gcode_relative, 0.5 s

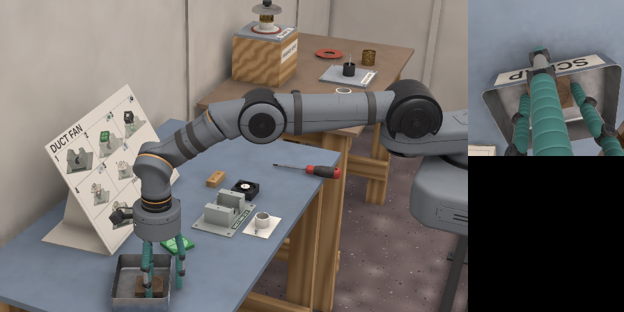R 647 291 837, 0 0 -100, -84 54 0, 70. Base. Camera 2 1384 1792, 35 -82 -45, -91 -40 2

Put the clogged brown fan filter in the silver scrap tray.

G91 G1 X0.0 Y0.0 Z-0.1 A0.0 B0.0 C0.0 S84.9
